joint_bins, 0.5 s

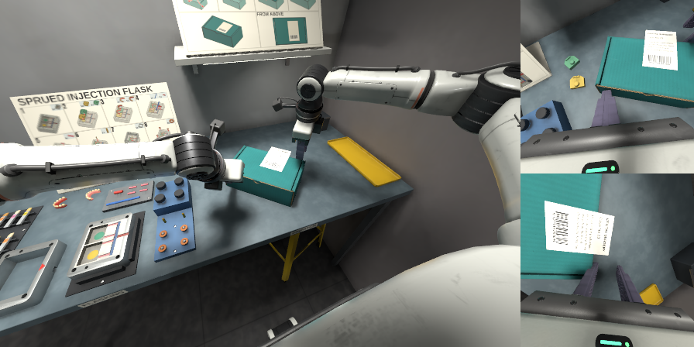R joints 104 52 -106 91 84 -83 -6, 548 -354 875, 18 -17 -97, 68 -69 25, 43. L joints 98 10 -104 97 61 -62 72, 533 -84 866, 53 -27 -81, -45 -89 0, 0. Torso joints 280. Base. Head -22 44. Camera 146 -31 1253, 67 -27 -69, -38 -93 0

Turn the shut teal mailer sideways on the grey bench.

134 143 126 167 134 108 213 87 124 132 130 108 142 147 85 0 129 128 128 128 128 128
